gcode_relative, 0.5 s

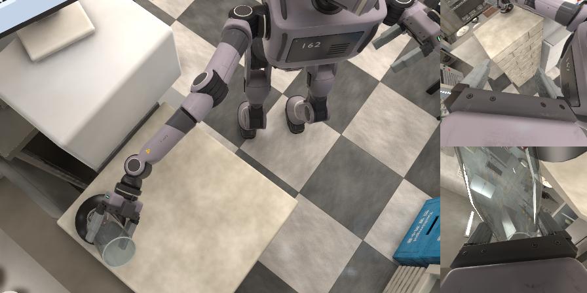R 674 -700 126, 87 -47 -13, 26 67 -69, 86. L 305 78 280, 30 -80 -51, -90 -6 -42, 94. Camera 741 -410 1128, -28 3 -96, 12 99 0

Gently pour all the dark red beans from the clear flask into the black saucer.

T1 G91 G1 X-7.9 Y-11.8 Z7.4 A7.0 B-3.6 C-0.9 S75.8
